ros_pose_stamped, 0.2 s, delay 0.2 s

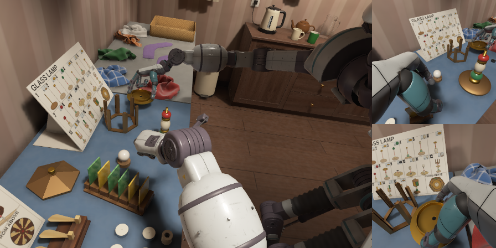R 807 -456 823, 12 66 -74, 98 -18 0, 69, tips 21 -2 153, 21 118 155, 9 56 79. L 660 46 923, -14 -40 -90, -94 33 -1, 27, tips 22 -25 153, 22 -91 155, 9 -55 92. Base. Camera 618 588 1481, -4 -79 -61, -99 -6 14
right_pose: {position: {x: 0.8073, y: -0.4557, z: 0.8231}, orientation: {x: -0.718, y: -0.595, z: -0.278, w: 0.232}}
right_gripper: {position: 0.0686}
right_thumb: {thumb_x: 0.0213, thumb_y: -0.0022, thumb_z: 0.1535}
right_index: {index_x: 0.0214, index_y: 0.1177, index_z: 0.1546}
right_middle: {middle_x: 0.0085, middle_y: 0.0559, middle_z: 0.0790}
left_pose: {position: {x: 0.6595, y: 0.0456, z: 0.9226}, orientation: {x: 0.562, y: -0.798, z: 0.129, w: 0.176}}
left_gripper: {position: 0.0270}
left_thumb: {thumb_x: 0.0218, thumb_y: -0.0254, thumb_z: 0.1529}
left_index: {index_x: 0.0219, index_y: -0.0912, index_z: 0.1546}
left_middle: {middle_x: 0.0088, middle_y: -0.0546, middle_z: 0.0925}
base: {forward: 0.0000, left: 0.0000, turn_left: 0.000}

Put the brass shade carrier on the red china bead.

right_pose: {position: {x: 0.8057, y: -0.4547, z: 0.8872}, orientation: {x: -0.700, y: -0.616, z: -0.271, w: 0.239}}
right_gripper: {position: 0.0536}
right_thumb: {thumb_x: 0.0230, thumb_y: 0.0304, thumb_z: 0.1534}
right_index: {index_x: 0.0235, index_y: 0.0850, index_z: 0.1544}
right_middle: {middle_x: 0.0086, middle_y: 0.0551, middle_z: 0.0796}
left_pose: {position: {x: 0.6594, y: 0.0460, z: 0.9226}, orientation: {x: 0.562, y: -0.798, z: 0.129, w: 0.176}}
left_gripper: {position: 0.0274}
left_thumb: {thumb_x: 0.0220, thumb_y: -0.0256, thumb_z: 0.1530}
left_index: {index_x: 0.0218, index_y: -0.0910, index_z: 0.1543}
left_middle: {middle_x: 0.0088, middle_y: -0.0546, middle_z: 0.0923}
base: {forward: 0.0000, left: -0.0001, turn_left: 0.000}
